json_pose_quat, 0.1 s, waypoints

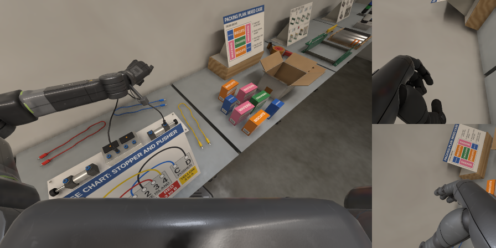R 366 -184 643, 52 85 -7, 81 -52 -27, 96, tips 15 -12 123, 21 106 124, 4 106 125, -13 107 122, -28 104 102. L 589 196 261, 65 19 -73, -66 62 -43, 16, tips 17 -25 106, 17 -68 107, 6 -43 74, -10 -41 66, -21 -39 59. Base. Head 0 56. Camera 68 0 640, 55 0 -84, 0 -100 0
{"right": {"position": [0.366, -0.184, 0.643], "rotation": [0.412, -0.681, -0.270, -0.542], "gripper": 0.096, "thumb": [0.015, -0.012, 0.123], "index": [0.021, 0.106, 0.124], "middle": [0.004, 0.106, 0.125], "ring": [-0.013, 0.107, 0.122], "little": [-0.028, 0.104, 0.102]}, "left": {"position": [0.589, 0.196, 0.261], "rotation": [0.358, -0.430, 0.826, -0.072], "gripper": 0.016, "thumb": [0.017, -0.025, 0.106], "index": [0.017, -0.068, 0.107], "middle": [0.006, -0.043, 0.074], "ring": [-0.010, -0.041, 0.066], "little": [-0.021, -0.039, 0.059]}, "base": [0.000, 0.000, 0.000], "head": [-0.002, 0.976]}

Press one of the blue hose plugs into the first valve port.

{"right": {"rotation": [0.412, -0.680, -0.270, -0.543]}, "left": {"position": [0.608, 0.189, 0.240], "rotation": [0.300, -0.495, 0.812, -0.080], "gripper": 0.017}, "base": [0.000, 0.000, 0.001], "head": [-0.001, 0.973]}
